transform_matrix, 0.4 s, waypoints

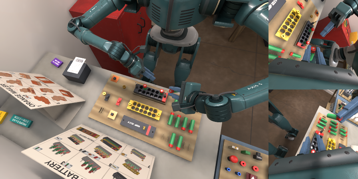R 339 -11 140, -6 73 -68, 78 45 43, 23. L 404 101 176, -38 -63 -67, -80 -14 59, 17. Base. Camera 663 96 701, -37 -26 -89, -38 92 -11
right matrix: -0.620 0.783 -0.056 0.339 0.507 0.454 0.732 -0.011 0.599 0.426 -0.678 0.140; gripper: 0.023
left matrix: 0.468 -0.796 -0.382 0.404 -0.760 -0.142 -0.634 0.101 0.451 0.588 -0.672 0.176; gripper: 0.017
base: 0.000 0.000 0.000

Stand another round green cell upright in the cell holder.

right matrix: -0.916 0.376 0.138 0.312 0.400 0.835 0.377 0.020 0.026 0.401 -0.916 0.165
left matrix: 0.091 -0.930 -0.356 0.397 -0.474 0.274 -0.837 0.040 0.876 0.245 -0.416 0.178; gripper: 0.000
